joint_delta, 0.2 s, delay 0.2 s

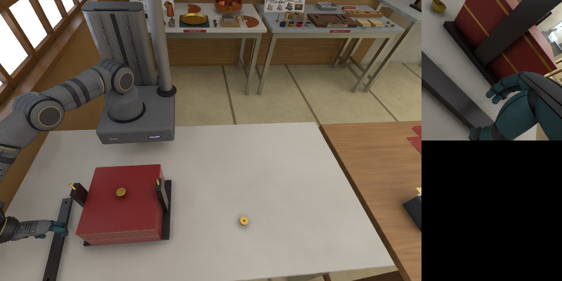R joints 34 74 3 46 26 85 -137, 495 -191 41, 0 0 -100, -10 99 0, 48, tips 13 9 104, 20 70 105, 6 70 105. Torso joints 592. Base. Camera 737 255 754, -63 9 -77, 10 99 4

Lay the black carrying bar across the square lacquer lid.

R499542502473498486495486t500507500i500492500m500492500 B500500500
